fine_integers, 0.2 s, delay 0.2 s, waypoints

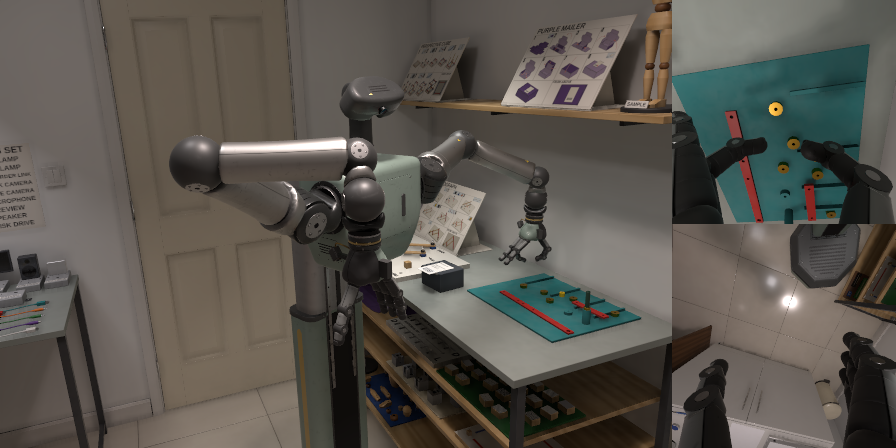R 379 -346 351, 0 -1 -100, 0 100 -1, 126, tips 0 -75 145, 23 74 147, 0 74 147, -23 74 147. L 168 737 111, -3 -3 -100, 59 80 -4, 34, tips 0 26 128, 23 -101 131, 0 -25 131, -23 -102 129. Base. Camera 1012 -1014 800, -70 66 -27, 70 71 -5
37890,-34644,35061,8,-31403,95,12610,0,-7531,14509,2303,7363,14674,0,7363,14674,-2303,7364,14674,16809,73675,11096,-9792,-29682,533,3355,0,2646,12841,2303,-10070,13092,0,-2479,13057,-2303,-10208,12932,0,0,0

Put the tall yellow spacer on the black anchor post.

37842,-34651,35071,-7,-31400,-4,12610,0,-7528,14510,2303,7360,14675,0,7360,14675,-2303,7360,14675,16777,73663,11105,-9819,-29779,509,3292,0,2639,12847,2303,-10301,12868,0,-2459,13046,-2303,-10064,13082,5757,-2866,-441
